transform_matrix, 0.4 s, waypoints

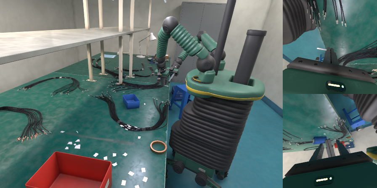R 403 -34 901, 0 86 -50, -100 0 0, 50. L 411 7 876, 1 -41 -91, 100 0 1, 1. Base. Camera -143 1218 1362, 49 -77 -41, -83 -56 6
right matrix: -0.001 -1.000 0.004 0.403 -0.502 0.004 0.865 -0.034 -0.865 -0.002 -0.502 0.901; gripper: 0.050
left matrix: 0.002 1.000 0.010 0.411 0.913 0.003 -0.409 0.007 -0.409 0.010 -0.913 0.876; gripper: 0.001
base: 0.000 0.000 0.000

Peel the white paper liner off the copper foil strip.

right matrix: -0.001 -1.000 0.004 0.405 -0.498 0.004 0.867 -0.026 -0.867 -0.001 -0.498 0.916
left matrix: -0.003 1.000 0.003 0.407 0.867 0.004 -0.498 0.009 -0.498 0.002 -0.867 0.891; gripper: 0.000
